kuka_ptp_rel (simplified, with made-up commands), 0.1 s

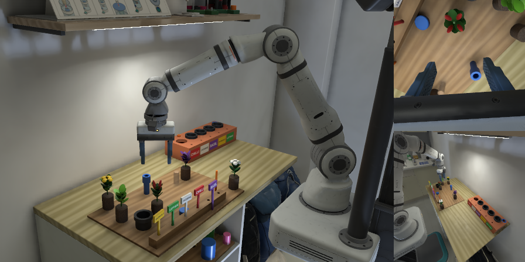R joints -38 26 92 0 62 87, 498 336 174, 0 -1 -100, 75 66 0, 70. Torso joints 488. Base. Camera -215 1119 665, 55 -76 -35, -80 -59 3

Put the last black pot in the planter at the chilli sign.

PTP_REL {A1 -2.06, A2 0.88, A3 -0.81, A4 0.01, A5 -0.44, A6 -0.22}
